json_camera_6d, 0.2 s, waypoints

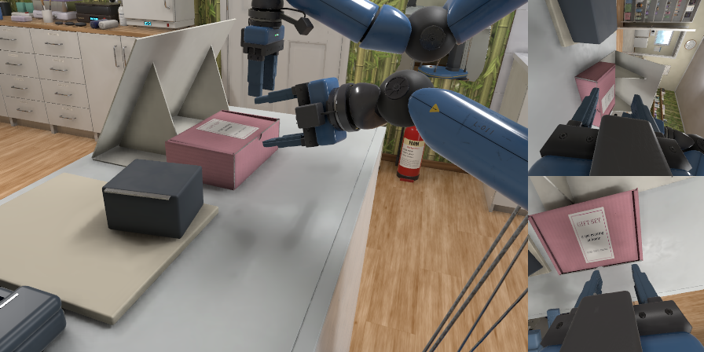R -5 -186 877, -6 89 44, 40 -38 83, 55. L 8 -91 689, -81 6 58, -19 -97 -17, 60. Base. Camera 381, 3 -90 -44
{"right": {"position": [-0.005, -0.186, 0.877], "rotation": [-0.914, -0.228, 0.336, 0.402, -0.384, 0.831], "gripper": 0.055}, "left": {"position": [0.008, -0.091, 0.689], "rotation": [-0.554, 0.250, -0.794, -0.190, -0.967, -0.172], "gripper": 0.060}, "base": [0.000, 0.000, 0.000]}

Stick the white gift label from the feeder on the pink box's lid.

{"right": {"position": [0.027, -0.207, 0.894], "rotation": [-0.896, -0.353, 0.270, 0.399, -0.374, 0.837], "gripper": 0.061}, "left": {"position": [0.008, -0.091, 0.688], "rotation": [-0.558, 0.244, -0.793, -0.181, -0.969, -0.171], "gripper": 0.060}, "base": [0.000, 0.000, 0.000]}
